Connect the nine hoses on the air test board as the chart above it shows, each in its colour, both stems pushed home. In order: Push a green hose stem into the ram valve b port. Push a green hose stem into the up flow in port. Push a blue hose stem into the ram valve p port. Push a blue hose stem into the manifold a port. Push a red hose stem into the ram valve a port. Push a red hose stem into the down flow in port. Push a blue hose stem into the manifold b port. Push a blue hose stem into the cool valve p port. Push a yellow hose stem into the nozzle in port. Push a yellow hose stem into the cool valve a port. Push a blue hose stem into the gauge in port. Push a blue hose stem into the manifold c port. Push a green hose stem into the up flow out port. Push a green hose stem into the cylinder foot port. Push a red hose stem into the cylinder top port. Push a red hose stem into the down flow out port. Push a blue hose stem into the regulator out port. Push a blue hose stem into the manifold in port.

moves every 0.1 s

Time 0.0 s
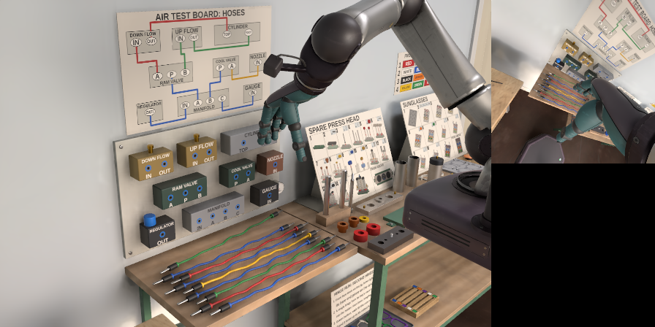C520 R519571474500600500445500583096t515488623i521606624m504606625r487607622l472604602e581508528

R502499500
R502497500
R502491500e499492499
R502482500e499483499
R502472500e500475499
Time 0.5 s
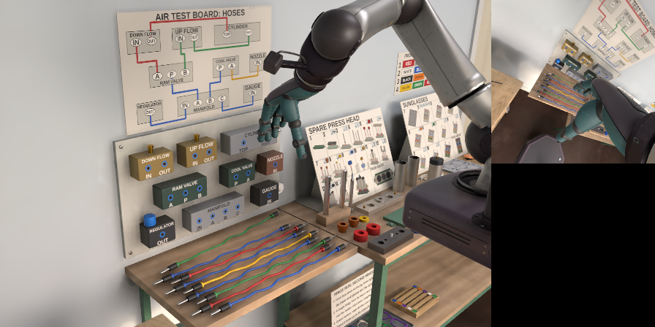C520 R519569474500600500445500584096t515488623i521606624m504606625r487607622l472604602e582507528

R502466500e500471499
R502465500e500470499
R502467500e499470499
R501469500e499470499
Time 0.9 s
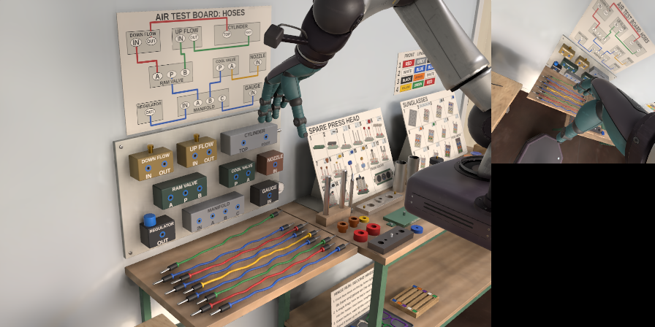C520 R519559474500600500445500584096t515488623i521606624m504606625r487607622l472604602e582497528

R501470500e499470499
R501472499e498471499
R502477499e497473500
hold
